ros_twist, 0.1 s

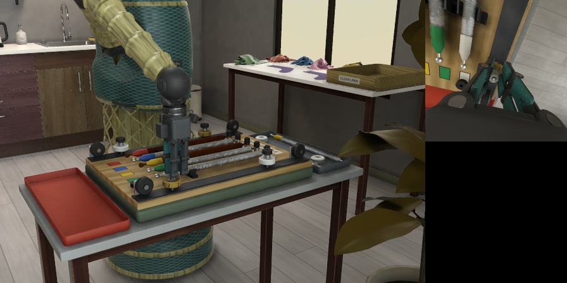R 894 -480 122, -1 0 -100, 99 -11 -1, 19. Base. Camera 1875 -1136 556, -75 60 -29, 62 78 -1

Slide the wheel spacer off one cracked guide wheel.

twist: {linear: {x: -0.001, y: 0.020, z: 0.096}, angular: {x: 0.00, y: 0.00, z: 0.00}}
gripper: {position: 0.000}
cmd_vel: {linear: {x: 0.000, y: 0.000}, angular: {z: 0.00}}
